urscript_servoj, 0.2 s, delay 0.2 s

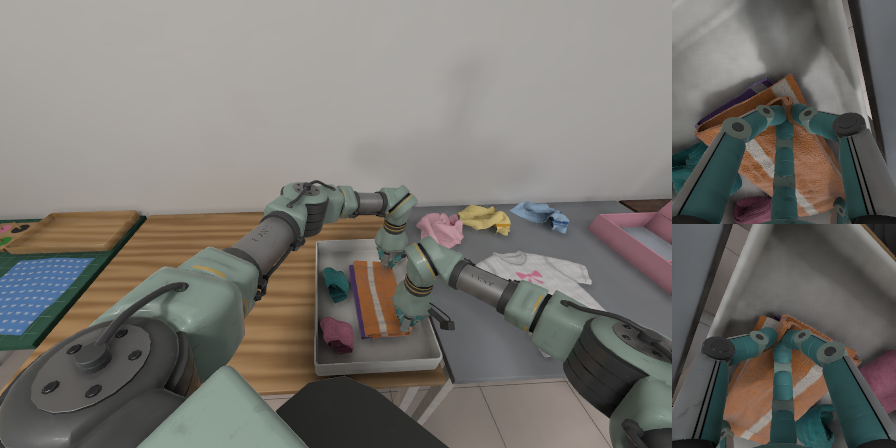R joints 76 -7 -98 69 -128 94 96, 474 121 830, -2 1 -100, -68 73 2, 1, tips 0 -16 147, 6 2 148, -3 0 148. L joints 78 26 -97 54 -118 89 -45, 624 256 830, -1 1 -100, 68 -73 -2, 1, tips 0 16 147, 7 -1 148, -3 -1 148. Torso joints 394. Base. Head 37 39. Camera 96 54 1440, 61 47 -63, 61 -80 0
servoj([1.3234, -0.1211, -1.7096, 1.1997, -2.2387, 1.6443, 1.6761]) # right
rq_move(252) # right
set_thumb([0.000, -0.016, 0.147]) # right
set_index([0.006, 0.002, 0.148]) # right
set_middle([-0.003, 0.000, 0.148]) # right
servoj([1.3685, 0.4614, -1.6924, 0.9468, -2.0638, 1.5544, -0.7795]) # left
rq_move(253) # left
set_thumb([0.000, 0.016, 0.147]) # left
set_index([0.007, -0.001, 0.148]) # left
set_middle([-0.003, -0.001, 0.148]) # left
set_torso([0.394])
set_base([0.000, 0.000, 0.0000])
set_head([0.6505, 0.6819])

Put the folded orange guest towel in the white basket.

servoj([1.3234, -0.1218, -1.7099, 1.1989, -2.2384, 1.6441, 1.6753]) # right
set_thumb([0.000, -0.009, 0.142]) # right
set_index([-0.002, -0.001, 0.140]) # right
set_middle([0.004, -0.002, 0.140]) # right
servoj([1.3680, 0.4634, -1.6911, 0.9501, -2.0638, 1.5515, -0.7803]) # left
rq_move(252) # left
set_thumb([0.000, 0.009, 0.143]) # left
set_index([-0.002, 0.002, 0.141]) # left
set_middle([0.004, 0.002, 0.140]) # left
set_head([0.6488, 0.6824])
